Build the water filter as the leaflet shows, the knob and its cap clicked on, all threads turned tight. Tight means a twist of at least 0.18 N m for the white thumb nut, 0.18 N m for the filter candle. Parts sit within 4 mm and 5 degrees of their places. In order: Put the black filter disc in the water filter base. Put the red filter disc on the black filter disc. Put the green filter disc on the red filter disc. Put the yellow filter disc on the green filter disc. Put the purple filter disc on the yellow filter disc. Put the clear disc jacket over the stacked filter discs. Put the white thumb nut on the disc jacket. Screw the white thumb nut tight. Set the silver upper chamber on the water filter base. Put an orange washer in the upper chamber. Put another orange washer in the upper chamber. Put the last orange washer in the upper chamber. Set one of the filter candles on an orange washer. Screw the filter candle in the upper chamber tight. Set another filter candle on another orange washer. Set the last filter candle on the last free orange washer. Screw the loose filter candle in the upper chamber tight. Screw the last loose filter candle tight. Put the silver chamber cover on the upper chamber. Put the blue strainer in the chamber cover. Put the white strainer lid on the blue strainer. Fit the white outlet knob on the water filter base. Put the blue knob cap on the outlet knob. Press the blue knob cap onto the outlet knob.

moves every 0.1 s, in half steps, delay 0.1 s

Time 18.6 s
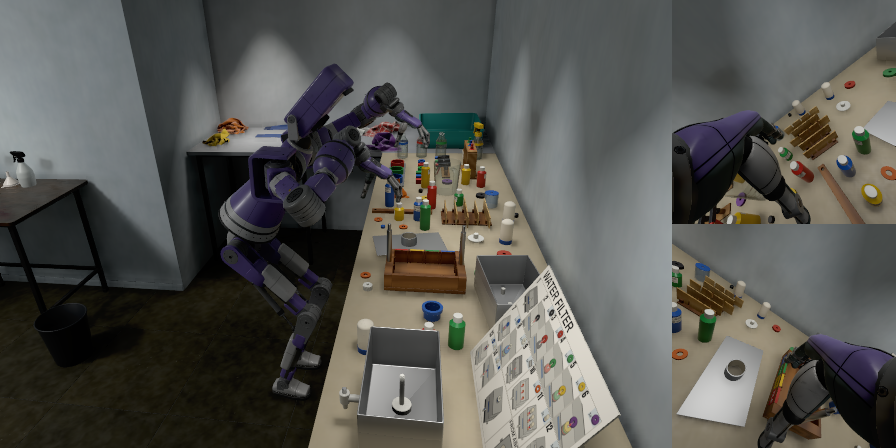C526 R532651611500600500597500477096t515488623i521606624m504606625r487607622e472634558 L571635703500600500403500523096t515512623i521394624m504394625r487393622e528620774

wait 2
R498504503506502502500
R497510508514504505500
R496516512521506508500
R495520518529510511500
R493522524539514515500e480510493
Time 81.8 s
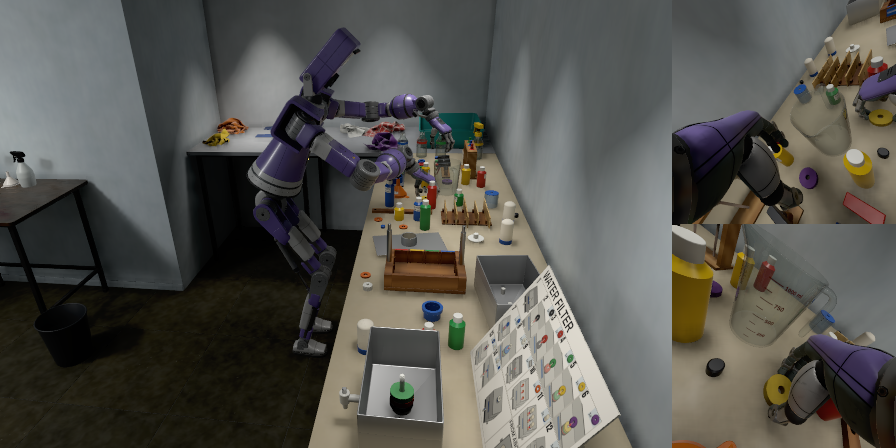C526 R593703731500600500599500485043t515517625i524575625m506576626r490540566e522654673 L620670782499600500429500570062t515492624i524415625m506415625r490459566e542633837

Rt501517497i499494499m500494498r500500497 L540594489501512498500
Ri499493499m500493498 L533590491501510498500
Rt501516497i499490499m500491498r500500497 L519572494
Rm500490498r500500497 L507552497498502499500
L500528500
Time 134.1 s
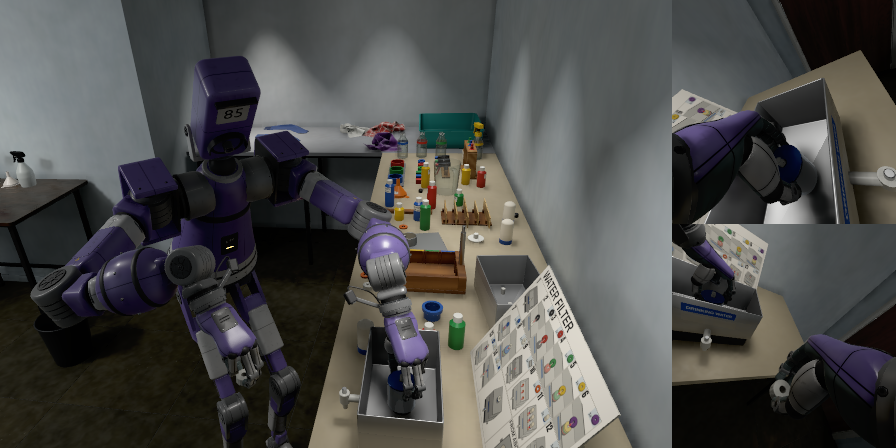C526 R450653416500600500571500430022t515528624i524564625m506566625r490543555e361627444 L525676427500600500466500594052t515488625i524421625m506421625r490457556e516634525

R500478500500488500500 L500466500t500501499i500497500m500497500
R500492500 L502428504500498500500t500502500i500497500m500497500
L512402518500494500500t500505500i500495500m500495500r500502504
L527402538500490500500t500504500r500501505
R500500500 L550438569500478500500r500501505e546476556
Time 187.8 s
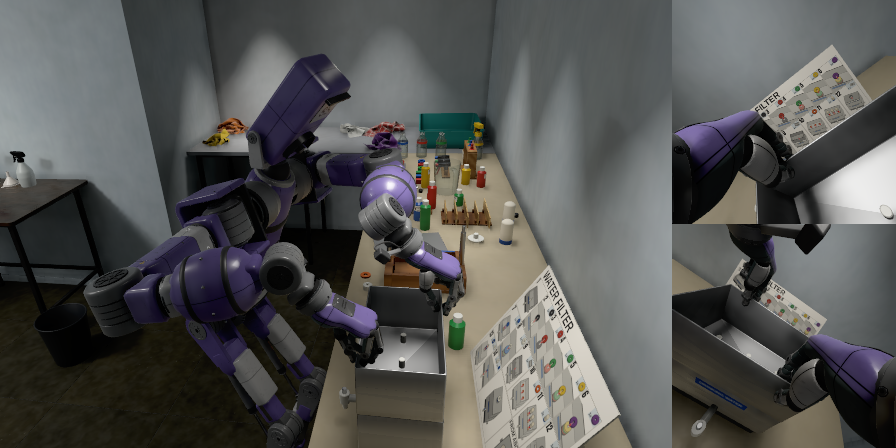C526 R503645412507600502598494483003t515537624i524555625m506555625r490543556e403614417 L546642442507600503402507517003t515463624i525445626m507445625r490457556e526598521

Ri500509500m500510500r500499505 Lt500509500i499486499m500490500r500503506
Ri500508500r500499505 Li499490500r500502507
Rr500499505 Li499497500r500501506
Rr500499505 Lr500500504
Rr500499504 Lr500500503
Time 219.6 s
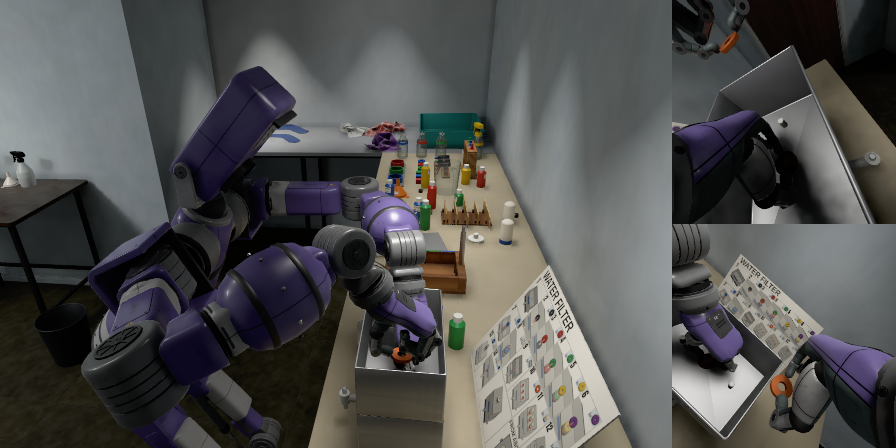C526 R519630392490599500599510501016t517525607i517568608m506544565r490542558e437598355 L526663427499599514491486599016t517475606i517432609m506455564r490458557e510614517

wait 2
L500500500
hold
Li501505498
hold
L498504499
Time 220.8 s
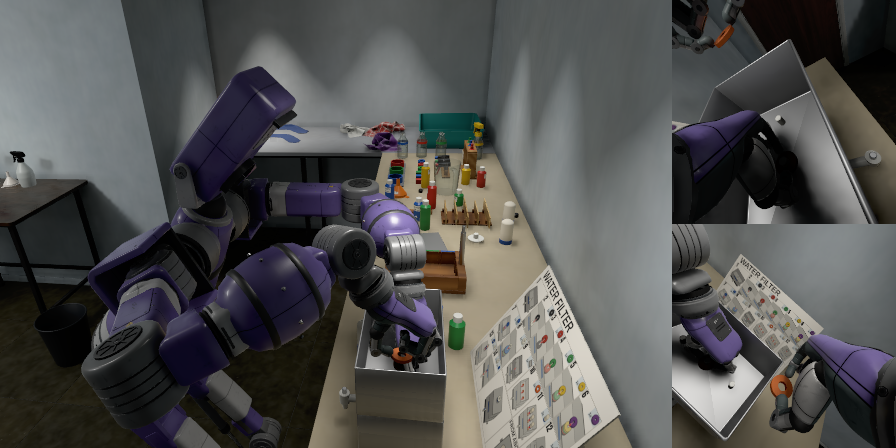C526 R519630392490599500599510501016t517525607i517568608m506544565r490542558e437598355 L526665427499599514491486599016t517475607i517432608m506455564r490458557e510615516

L500510500
L502498501
L502496501
L500498500
hold
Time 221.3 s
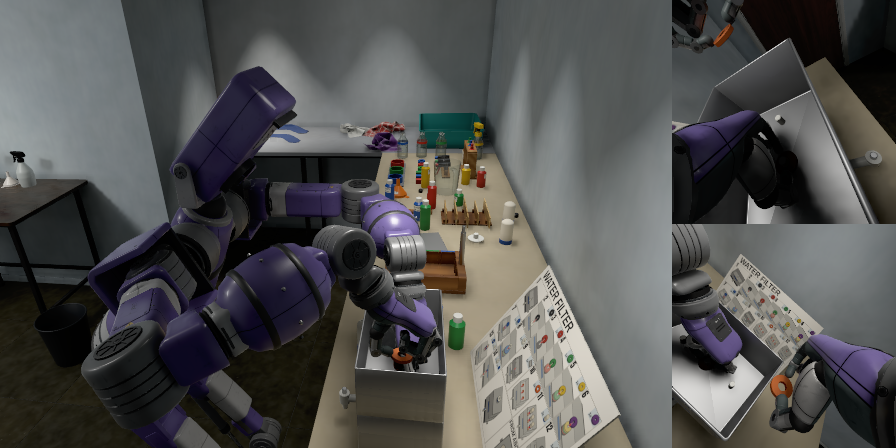C526 R519630392490599500599510501016t517525607i517568608m506544565r490542558e437598355 L526665427499599514491486599016t517475607i517432608m506455564r490458557e510615516

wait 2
Lt500498499i501504499
Lt500499500i500501500
Lt500501500i500499500
Lt500502500i500498500
Lt500503500i500497500
Lt499506500i499494500m500501503r500501503
Lt499506500i499493499m500500506r500501505
Lm500500506r500501505
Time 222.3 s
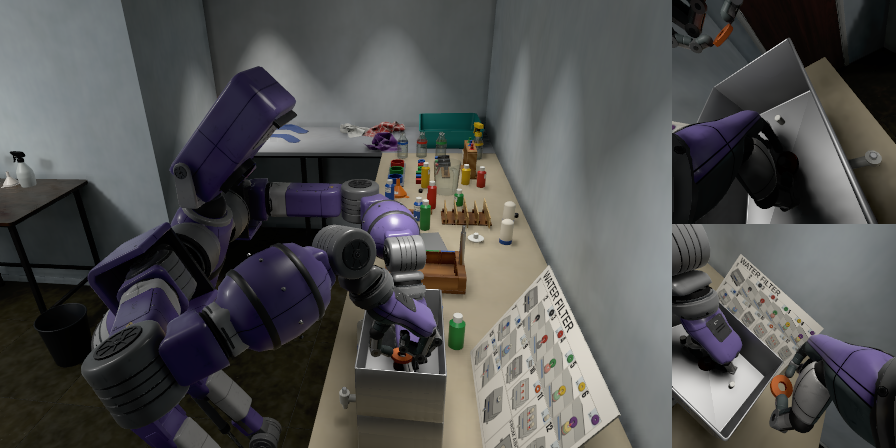C526 R519630392490599500599510501016t517525607i517568608m506544565r490542558e437598355 L526665427499599514491486599023t517480607i517428608m506456566r490459558e510615516

Lm500500506r500501506
Lm500501505
L500492500
L500460500
L500422500r500500501
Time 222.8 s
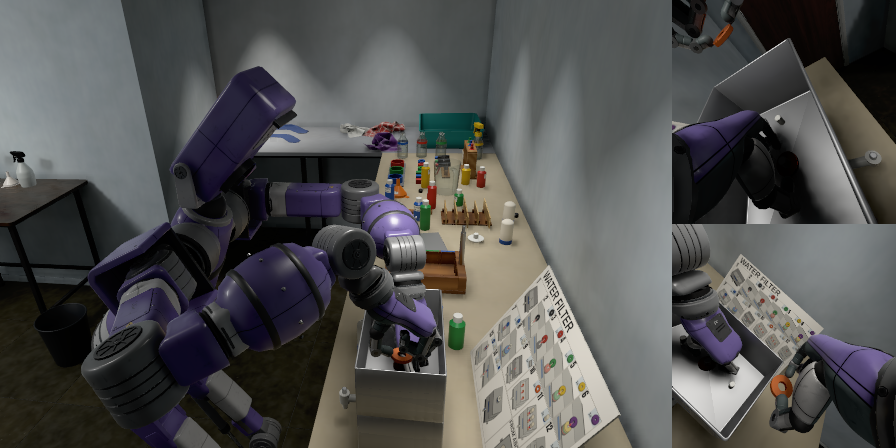C526 R519630392490599500599510501016t517525607i517568608m506544565r490542558e437598355 L526664427499599514491486599027t516483607i516424607m506457574r490460565e510613516

L500392500
L500374500e492430490
L500366500e489426485
L499370504500498500500e486432488
L501392530500486500500e489442516
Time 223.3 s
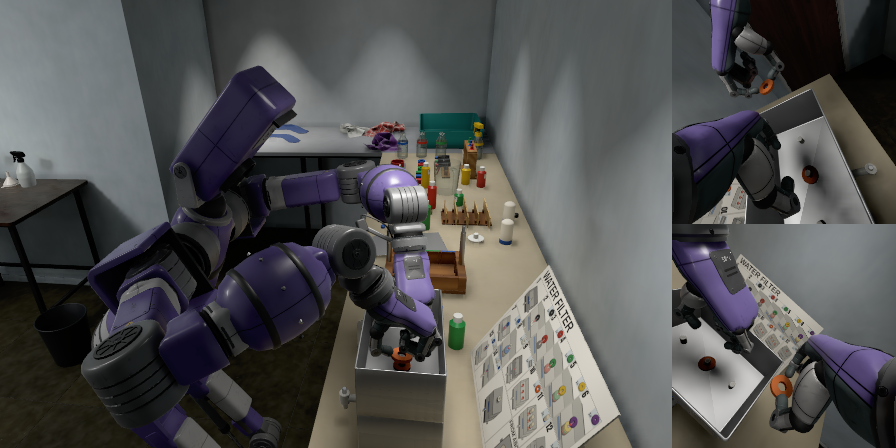C526 R519630392489599500599511501016t517525607i517568608m506544565r490542558e437598355 L526633427499599513491487599027t516483607i516424607m506457574r490460566e508596514

R501502506498498499500 L504426561498474499500e494458557
R505516531494486501500 L507484595500460497500e498480601
R510532558488474504500 L506530617498448496500
R513552572483468503500 L508552625498444496500
R512572570483468503500 L506558624498446499500
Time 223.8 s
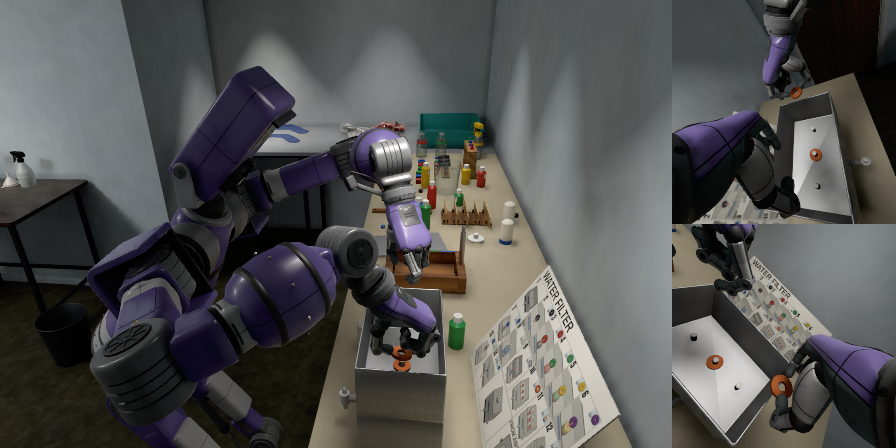C526 R520635400489599492598512513016t517525607i517568608m506544565r490542558e443598357 L526625449498599511458489590027t516483607i516424607m506457574r490460566e506592540

R508584545490478500500 L505556623498446499500
R502588518 L504554620498446496500e460518606
R499576504 L504556620498446496500e453522602
R499556502 L505556623500446497500e448526595
R500526500 L506554621500446497500
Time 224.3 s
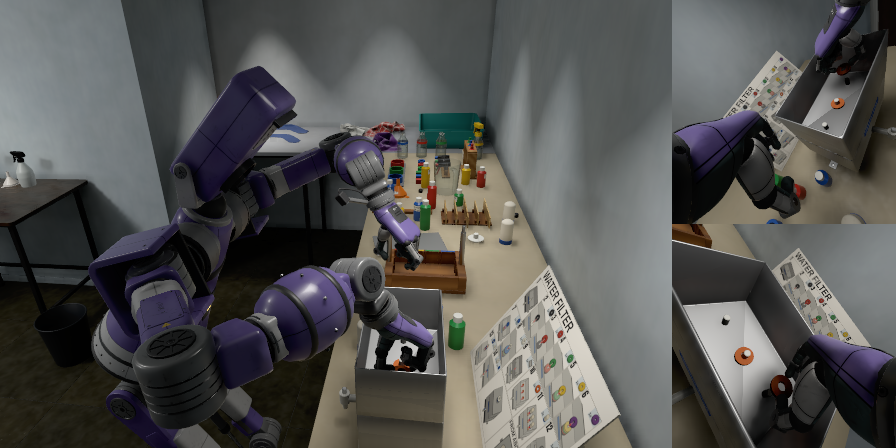C526 R522656408490598485596514525016t517525607i517568608m506544565r490542558e448604358 L528640482496600506419493558027t516483607i516424607m506457574r490460566e494599570

L505554623500446497500
L504552620498446496500
R500500500 L504554620498446496500
L505556623500446497500
L504554620500448497500
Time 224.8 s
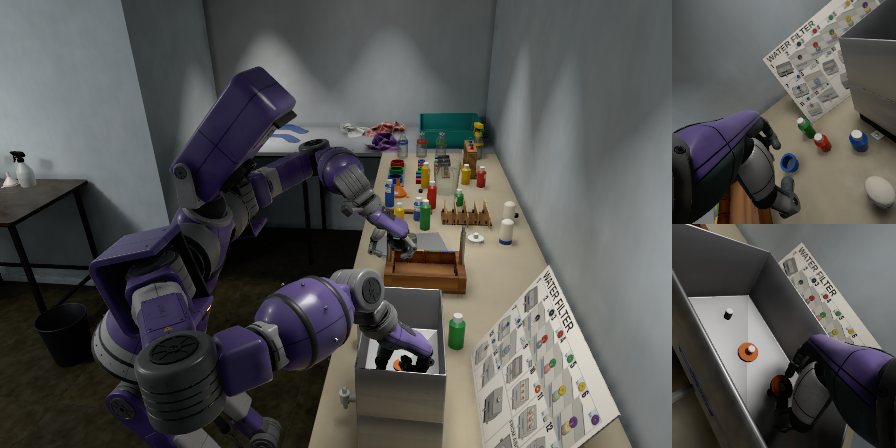C526 R522658408490598485596513525016t517525607i517568608m506544565r490542558e448604358 L529655515497600502401497511027t516483607i516424607m506457574r490460566e476610589

L506552614500450497500
L505550608500452497500
L503540590500460497500
L503528563500472497500
L501514533501484498500
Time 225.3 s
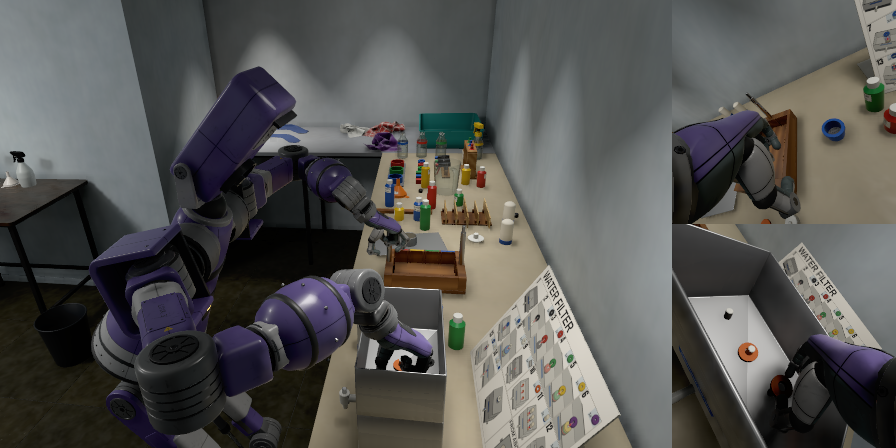C526 R522658408490598485596513525016t517525607i517568608m506544565r490542558e448604358 L530667543499600500405499469027t516483607i516424607m506457574r490460566e461614597

hold
hold
hold
R500502500
R500506500
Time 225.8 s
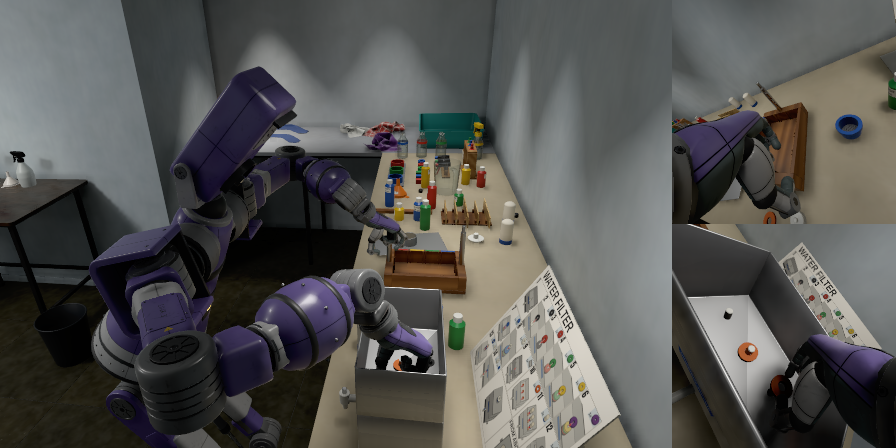C526 R522658408490598485596513525016t517525607i517568608m506544565r490542558e448604358 L530668545500600500406500465027t516483607i516424607m506457574r490460566e461614597

R498510499e498496499
R500512497
R500510497
R500508500
R500506500
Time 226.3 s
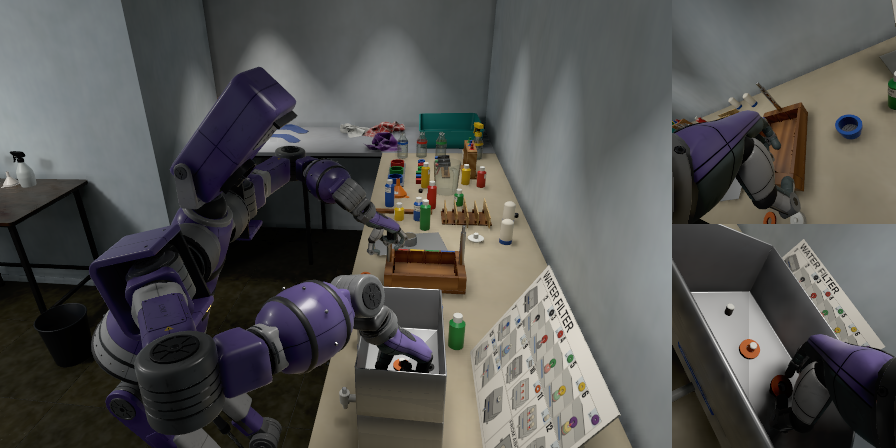C526 R522661408490598485596514524016t517525607i517568608m506544565r490542558e447605358 L530668545500600500406500465027t516483607i516424607m506457574r490460566e461615597

R500506500
R500508500
R500508500
R500500500
hold
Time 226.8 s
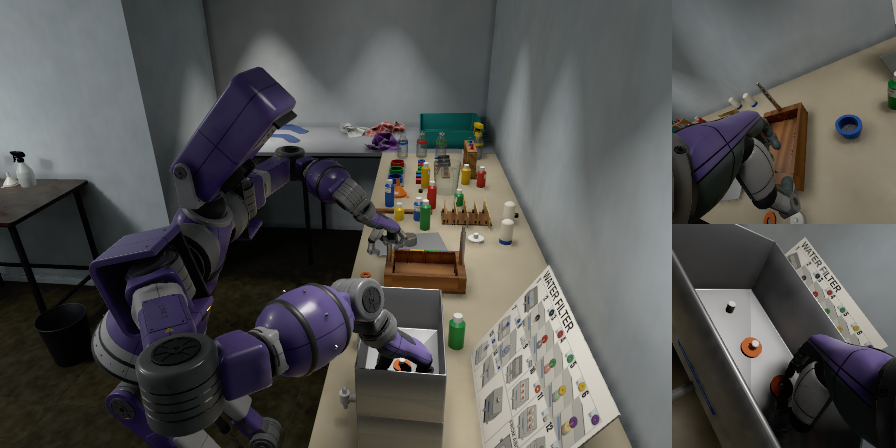C526 R521662408490598485596514525016t517525607i517568608m506544565r490542558e447605358 L530668545500600500406500465027t516483607i516424607m506457574r490460566e461615597

hold
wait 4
R500502500
R500504500
R500508500
R500512500
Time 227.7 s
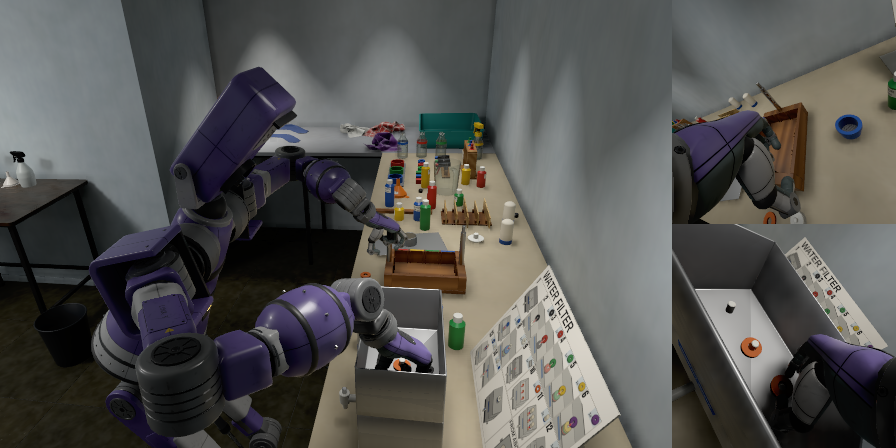C526 R521662408490598485596513525016t517525607i517568608m506544565r490542558e447605358 L530668545500600500406500465027t516483607i516424607m506457574r490460566e461614597

R502498501
hold
hold
hold
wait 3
R500504500
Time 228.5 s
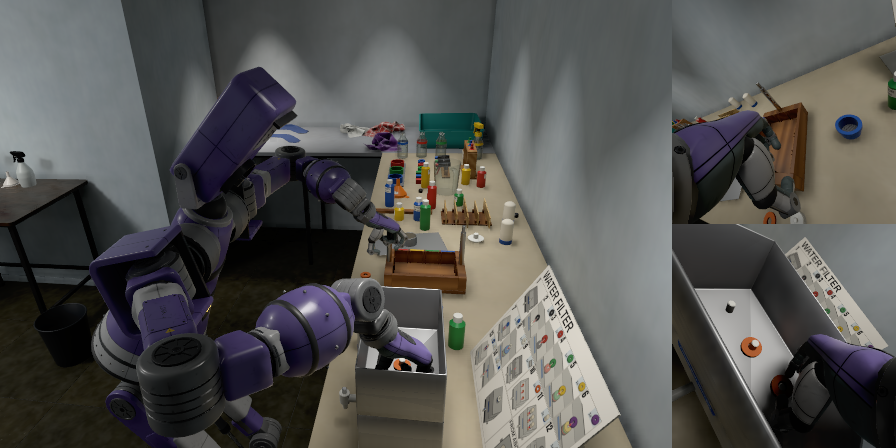C526 R522662408490598485596514525016t517525607i517568608m506544565r490542558e448605358 L530668545500600500406500465027t516483607i516424607m506457574r490460566e461615597

R500508500
R500512500
R500512500
R500512500
R500510500
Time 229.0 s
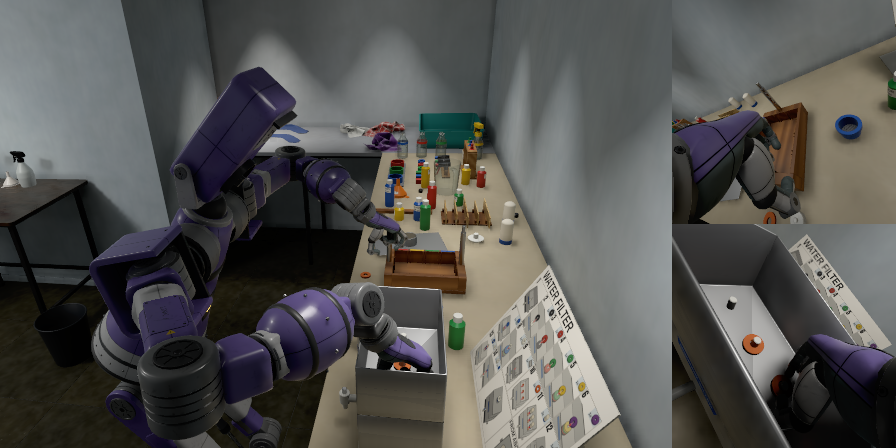C526 R522665408490598485596514525016t517525607i517568608m506544565r490542558e448606358 L530668545500600500406500465027t516483607i516424607m506457574r490460566e461615597

R500510500
R500508500
hold
R500500500
hold
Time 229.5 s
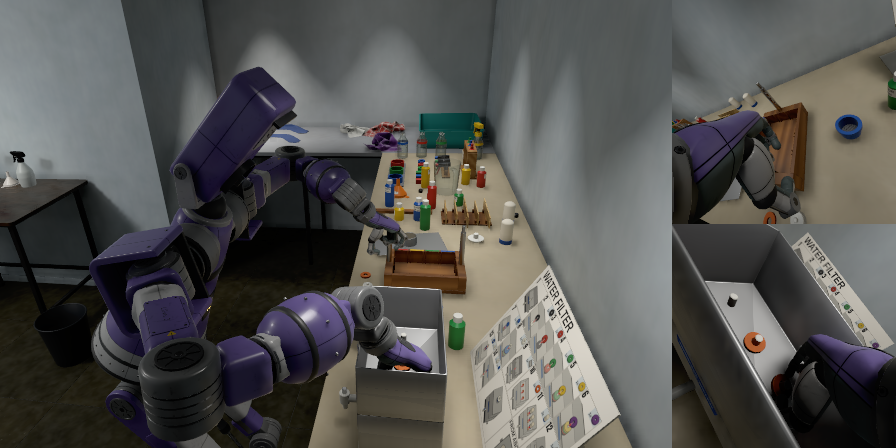C526 R522666408490598485596513524016t517525607i517568607m506544565r490542558e448607358 L530668545500600500406500465027t516483607i516424607m506457574r490460566e461615597

hold
R500500500
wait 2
Rt500501499i500498499 L500468500
Rt500499500i500499500 L497438508500498500500
Ri500501500 L485432536500484500500
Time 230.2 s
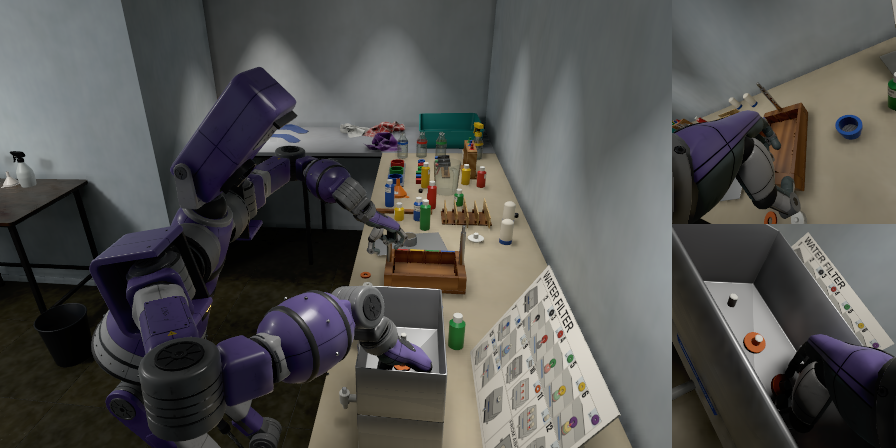C526 R522666408490598485596513525016t517525607i517568607m506544565r490542558e448607358 L530664545500600500406500465027t516483607i516424607m506457574r490460566e460613597

R500494500t500498500i500502500 L472442568500470500500
R499468502t500497500i500503500 L461456590500458500500
R499436502t499496500i499505500m500499503r500499503 L456472601500452500500
R494410501m500500506r500499505 L458494602500450500500
R486392502500502500500t500499500m500500506r500499506 L460516596500452500500
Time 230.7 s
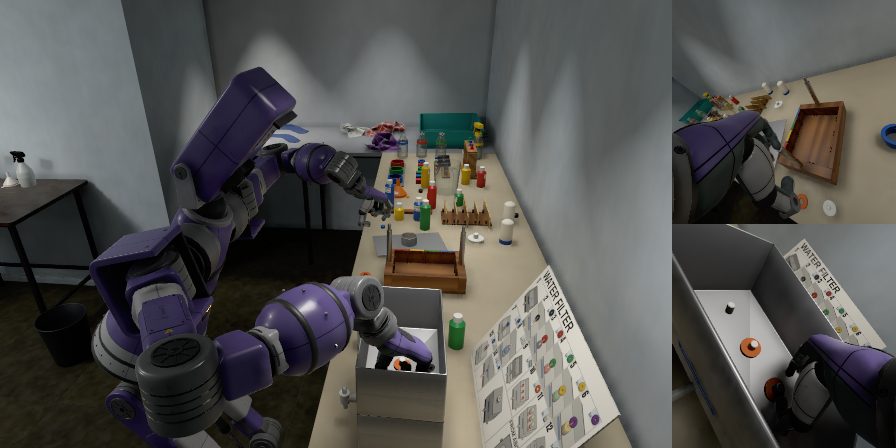C526 R521657408490598485596513525022t516521607i517572607m506544566r490541559e447603358 L521652566501600500423500436027t516483607i516424607m506457574r490460566e444613601

R465392508504508498500m500500506r500499505e477460498 L474558565502470501500
R445400513509516494500 L488596531e477510506
R431406515510520492500m500500503r500500502 L496614509
R421412518511520491500 L499618502
R420418520511520491500r500500501 L500616500
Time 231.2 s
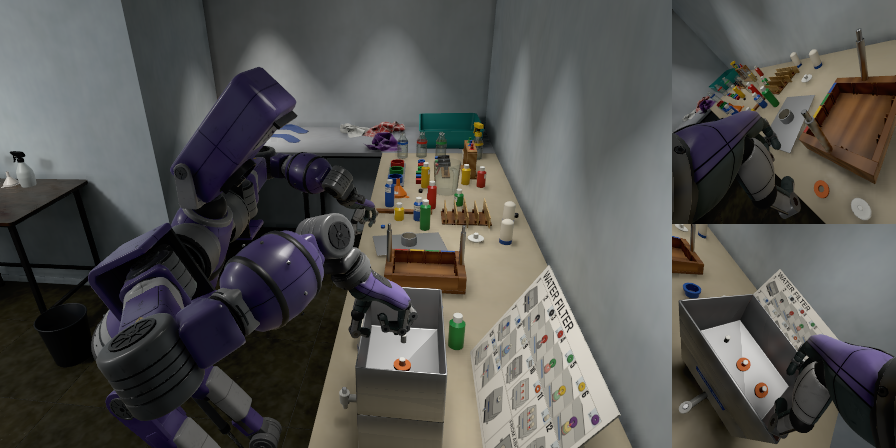C526 R508629411494599492599507514023t517520607i516573608m506544574r490540565e437596356 L516673578500600500436500423027t516483607i516424607m506457574r490460566e439615602

R427426517510518492500 L498604499
R442440513508514496500 L500584497
R459456510507510497500 L501560498
R479478505503506500500 L500530500
L500510500
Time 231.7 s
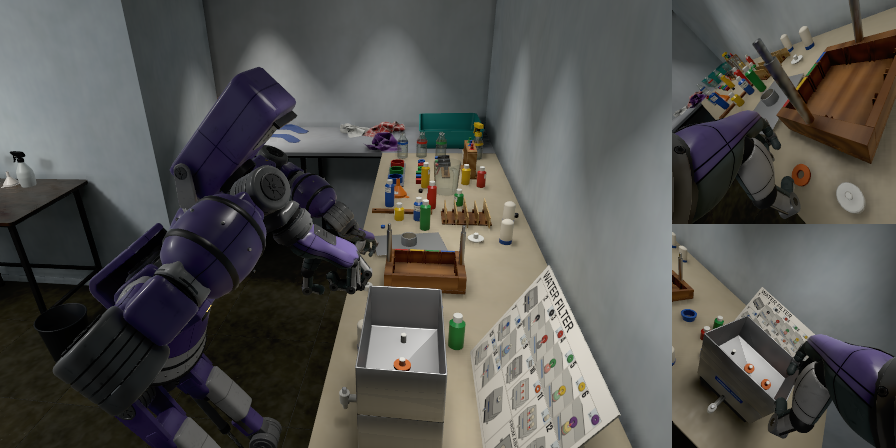C526 R493613415500600500600500501023t517520607i516573608m506544574r490540566e430592355 L516695578500600500436500423027t516483607i516424607m506457574r490460566e445616601

R500500500
hold
R500500500
L500500500
hold
R502500501
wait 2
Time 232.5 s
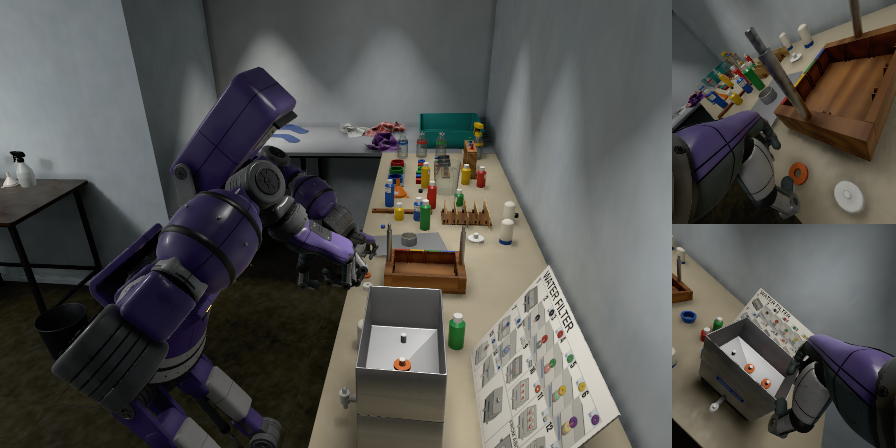C526 R493612415500600499600500500023t517520607i516573608m506544574r490540566e431592355 L516696578500600500436500423027t516483607i516424607m506457574r490460566e445616601

hold
Re494492498 L500524500e515494496
L500548500
R500500500 L500554500
L500550500
L500526500498500499500
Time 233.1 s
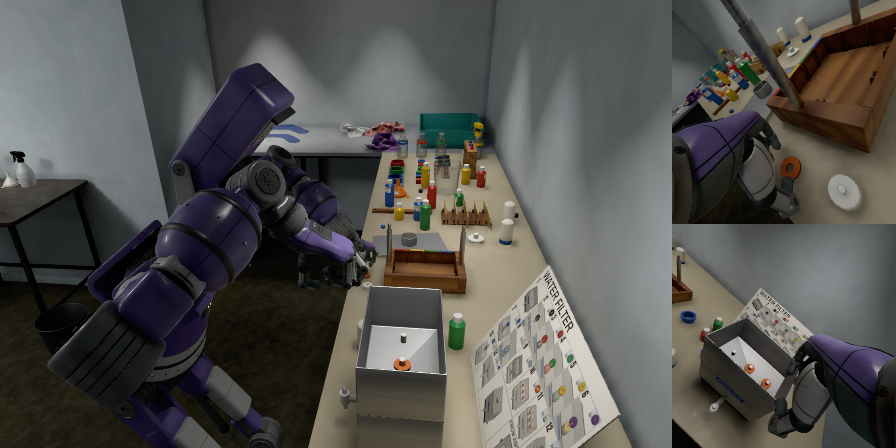C526 R493613415499600500600501500023t517520607i516573608m506544574r490540566e430591355 L516705578500600500436500423027t516483607i516424607m506457574r490460566e451617600

hold
hold
L500500500
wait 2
L500502500
hold
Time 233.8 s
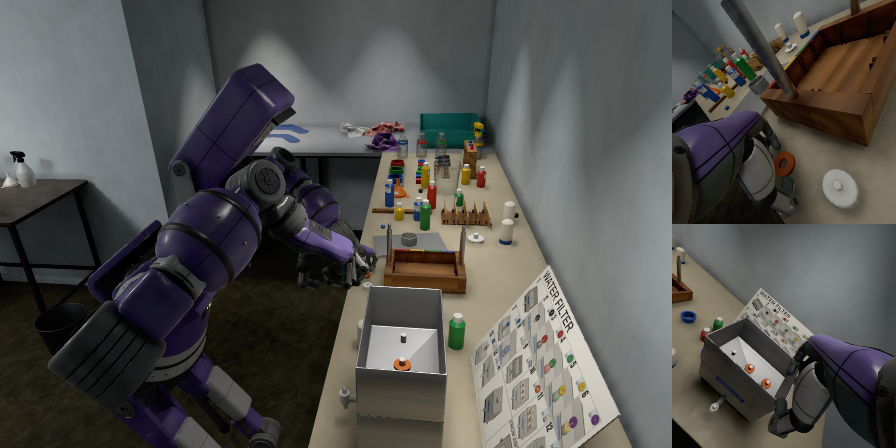C526 R493612415500600499600500500023t517520607i516573608m506544574r490540566e430591355 L516707578500600500436500423027t516483607i516424607m506457574r490460566e452617600

L500502500
hold
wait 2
Lt500494500i500505500
hold
hold
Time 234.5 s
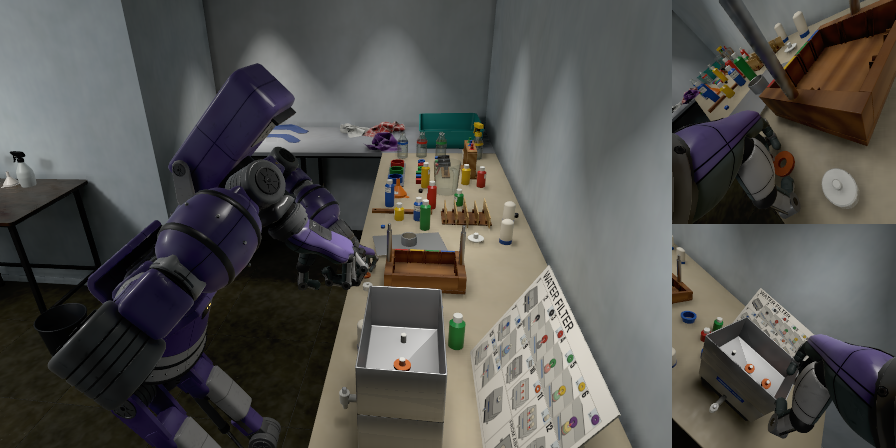C526 R493612415500600499600500500023t517520607i516573608m506544574r490540566e430591355 L516708578500600500436500423024t516480607i516426607m506457574r490460566e452617600

Li501505500
Li501505500
Li501505500
Lt500505500i500505500
Lt501500499i500501499
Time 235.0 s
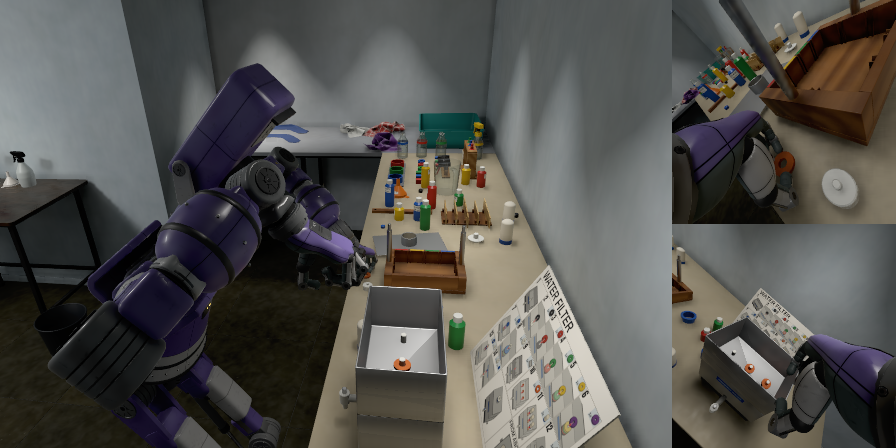C526 R493612415500600499600500500023t517520607i516573608m506544574r490540566e430591355 L516708578500600500436500423017t516477607i518433608m506457574r490460566e452617600

L500502500t501496499i500502499m500500497r500500497
Lt501494499i501502499
L500502500m500500497r500500497
L500504500i501504499m500500497r500500497
Li500504499m500500497r500500497
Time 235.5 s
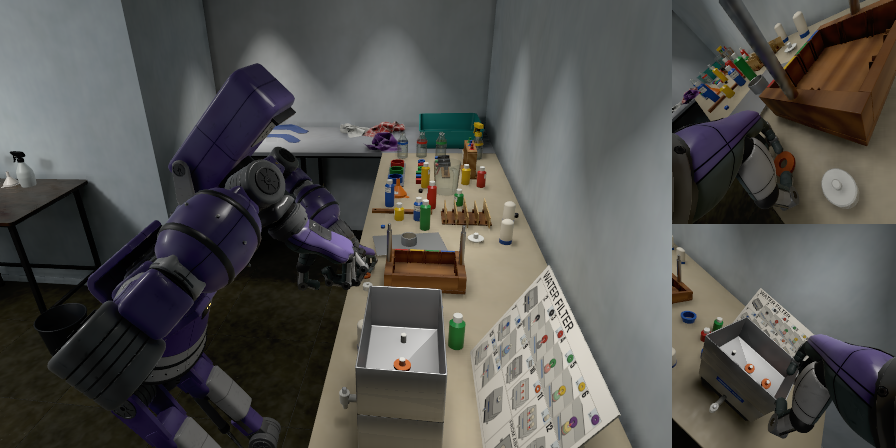C526 R493612415500600500600500500023t517520607i516573608m506544574r490540566e430591355 L516708578500600500436500423016t517476607i518433607m506457570r490460563e452617600

Lm500500497
Lm500500497r500500497
hold
Lt499498499m500500497r500499498
L500496500
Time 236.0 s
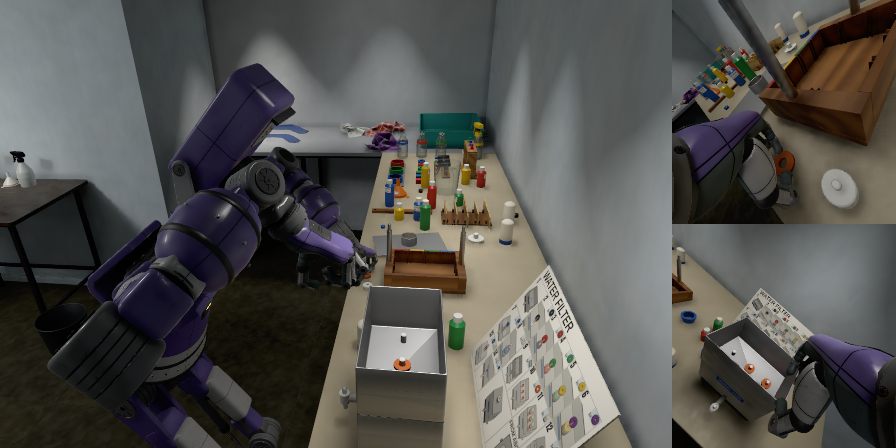C526 R493612415500600500600500500023t517520607i516573608m506544574r490540566e430591355 L516708578500600500436500423016t517476607i517432608m506457566r490460558e452617600

L500490500
L500482500i501505498m500499499r500498499
L500476500
L500462500
L500442500
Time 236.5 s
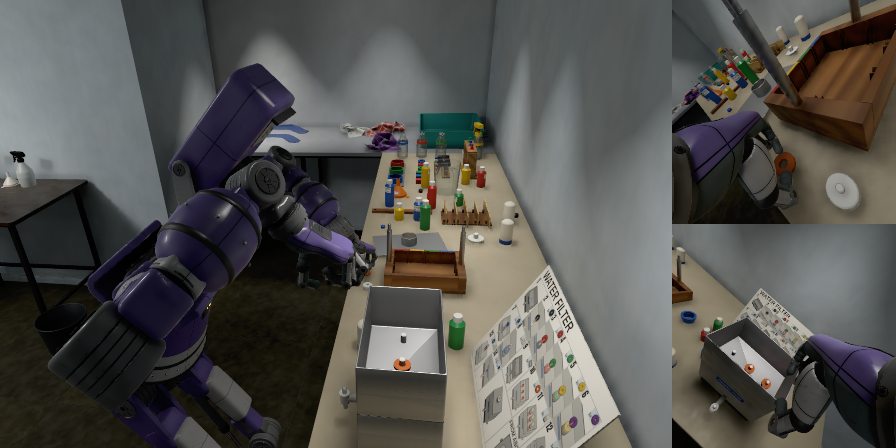C526 R493612415500600499600500500023t517520607i516573608m506544574r490540566e430591355 L516702578500600500436500423017t517476607i517432608m506456564r490457557e449616600

L500416500
L500392500
L500378500
L500372500
L501368498e482500502
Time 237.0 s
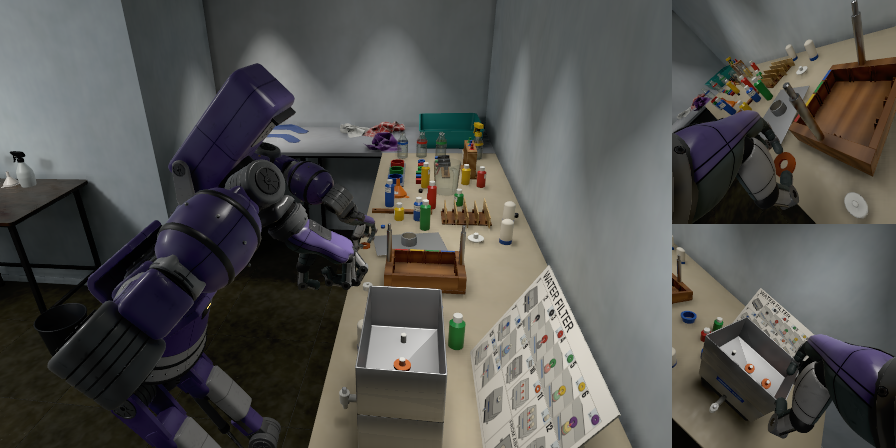C526 R493612415500600499600500500023t517520607i516573608m506544574r490540566e430591355 L516672578501600500436500423017t517476607i517432608m506456564r490457557e438612602

L501370498
L507384483500510503500
L517418455500528503500
L526460428499546504500
L533494408499560504500
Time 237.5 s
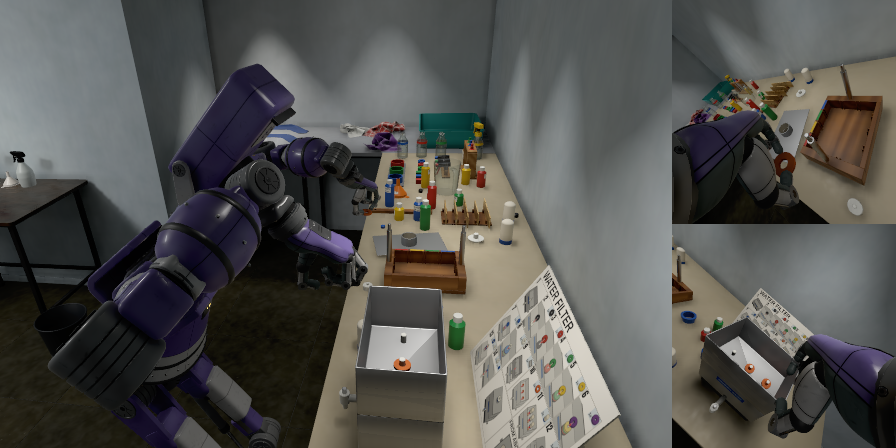C526 R493612415500600499600500500023t517520607i516573608m506544574r490540566e430591355 L519647569499600500422499437017t517476607i517432608m506456564r490457557e443611602

L535516398499566504500
L536522393499568504500
L535524390498568506500
L537524392498568506500
L536524393498568506500e572494474
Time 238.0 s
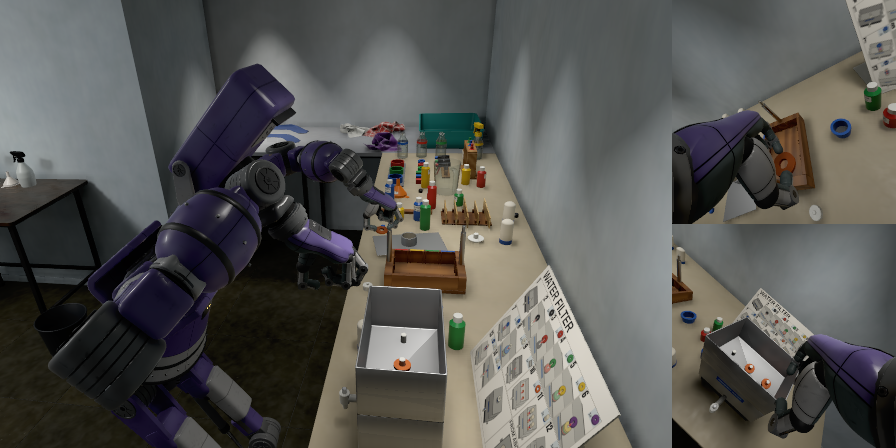C526 R493612415500600499600500500023t517520607i516573608m506544574r490540566e430591355 L528652541494600502400494495017t517476607i517432608m506456564r490457557e460611597

L536524393498568503500e573494466
L536522393498568503500e574500461
L532524398498566503500
L527520412498556503500
L523518428498544503500
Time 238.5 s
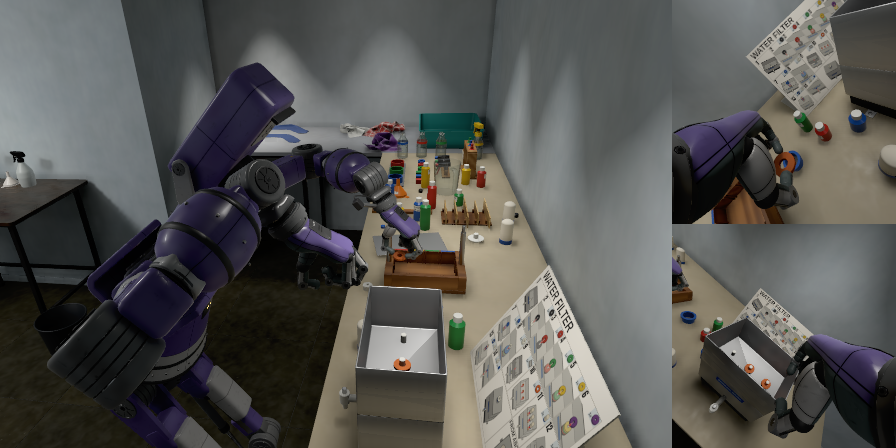C526 R493612415499600499600501500023t517520607i516573608m506544574r490540566e430591355 L537658514492599506415490552017t517476607i517432608m506456564r490457557e479612587

L515510454499528502500
L507504480
L501500498498502499500
hold
hold
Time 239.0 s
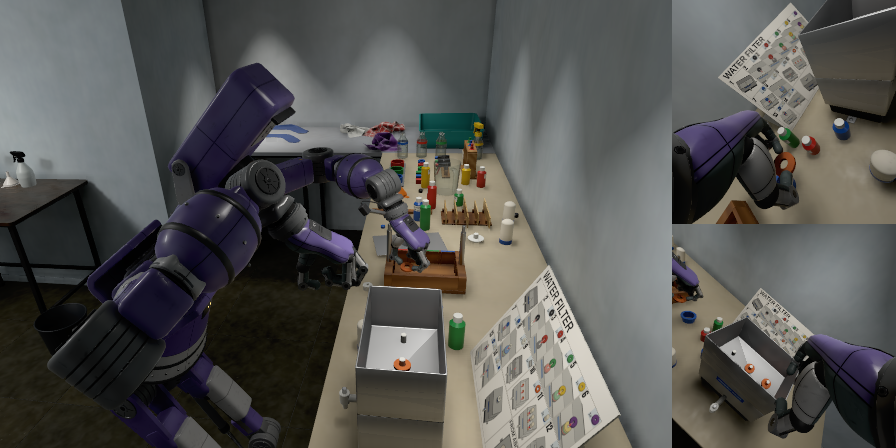C526 R493612415500600499600500500023t517520607i516573608m506544574r490540566e430591355 L539659508492599506423490563017t517476607i517432608m506456564r490457557e483612583

Rt500499501i500501502m500500501
Rt500495508i500508510m499500511
Rt502484516i501520517m498513534
Rt501474516i505527514m499544548
Rt499473508i507522506m501558538
Rt497482501m502549518
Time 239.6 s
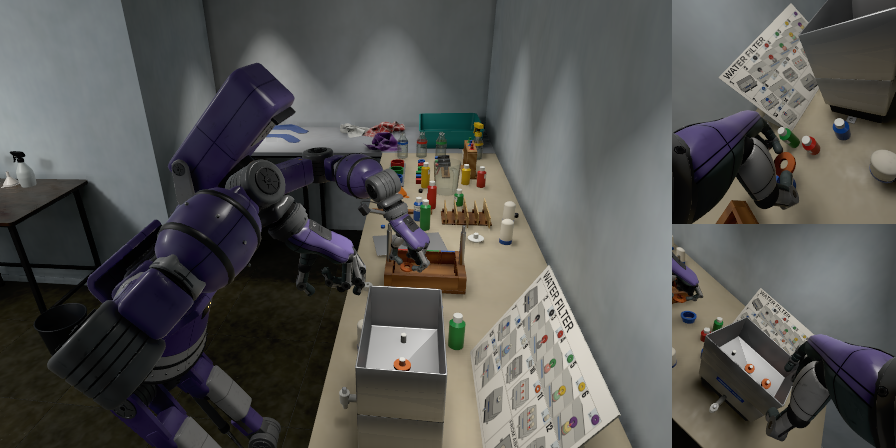C526 R493612415500600499600500500067t518500624i519598625m504567617r490540566e430591355 L539659508492599506423490563017t517476607i517432608m506456564r490457557e483612583

Ri503504499m502527502
hold
hold
hold
R504482515500504500500t500505501i501490501m500494500 L500474500502488501500
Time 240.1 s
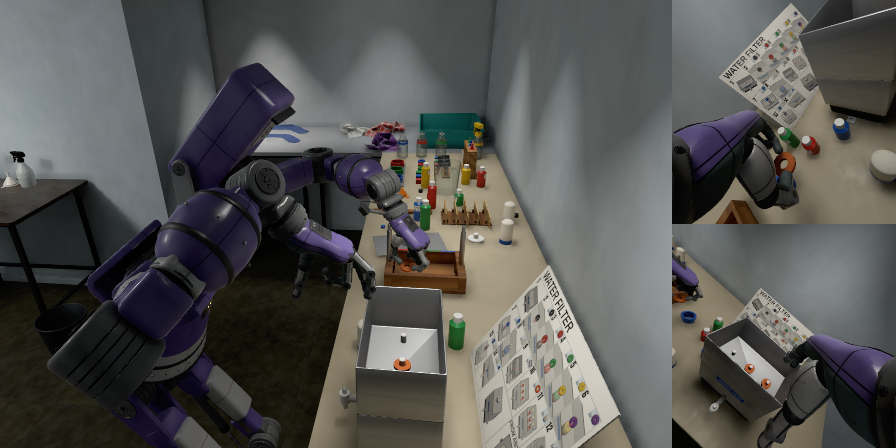C526 R493612415500600499600500500096t515488623i523605624m507606625r490540566e430591355 L539659508492599506423490563017t517476607i517432608m506456564r490457557e483612583

R508470535500508500500t500511501i501484501m500488500e545472519 L502446501502474501500
R516494567500516500500t500513501i500484501m500487500e575464533 L502428501500466500500
R524530595500522500500t500513500i500487500m500488500e595454552 L501426498500464500500e510466490
R526546609500526500500t500512500i500493500m500488500e604448571 L501436498500470500500e509466487
R527550612501526498500t500503500i500497500m500498500e606450589 L502452501500478500500
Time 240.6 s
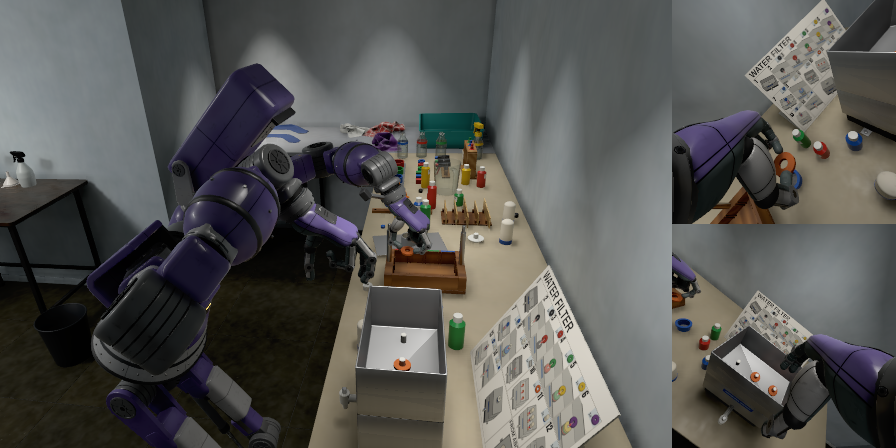C526 R497613431499600499599501487070t515503624i524586625m507591625r490540566e451580367 L539644508490599504409489541017t517476607i517432608m506456564r490457557e486605581

R527550612501526498500t500508500i500495500m500496500r500500498e603456604 L499474502500488500500
R527550614501528498500t500503500i500499500m500497500r499500500e601464617 L500490500
R527548612503526500500t500505500i500498500m500497500r500500499e583470626
R527548612503526500500t500501500i500502500r500500501e570476634
R527548612500528500500m500499500e562490638
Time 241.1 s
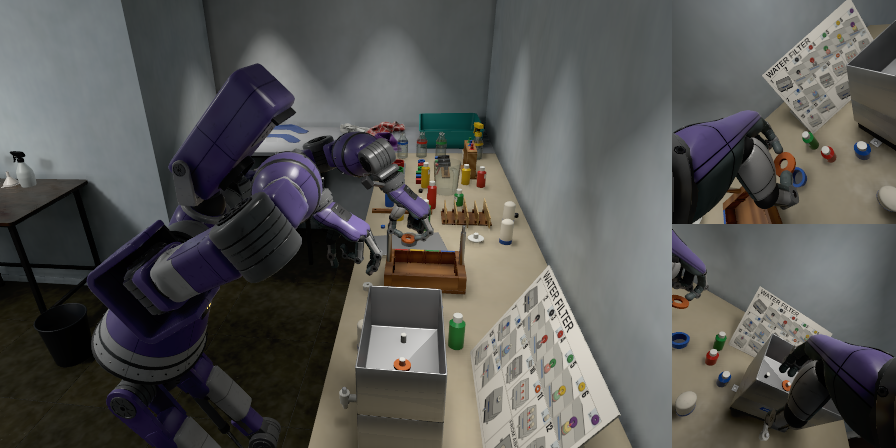C526 R504627461500600500593500463058t515511624i524582625m507585625r490540565e475570399 L539639508490599504406489534017t517476607i517432608m506456564r490457557e486603580

R527552612500526500500e554508640
R524566602501524498500e544526629
R520582583501520498500e544556604
R512602550501512498500e552602558 Lt498498498
R505616521e552636519
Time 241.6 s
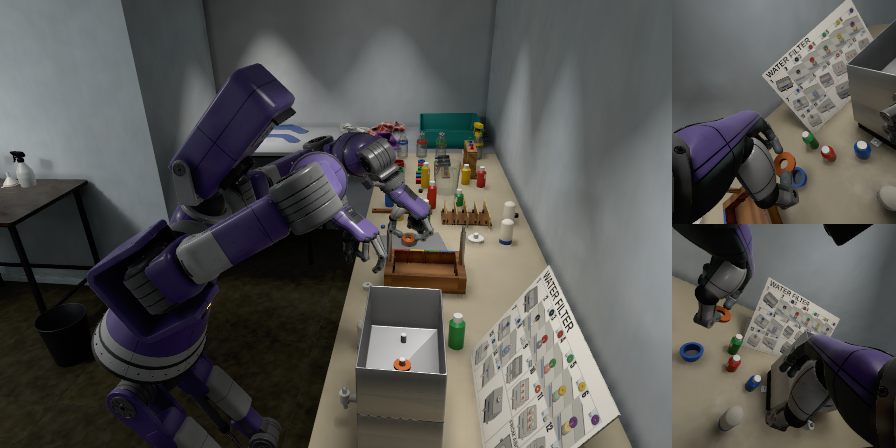C526 R510645487500600499582500443058t515511624i524584625m507584625r490540566e488583429 L539639508490599504407490534017t517476607i517432608m506456564r490457557e486603580

R502618504e539642500
R500612500e523634494
R499590502e510606500
R500564500e502574497
R500534500e500540497
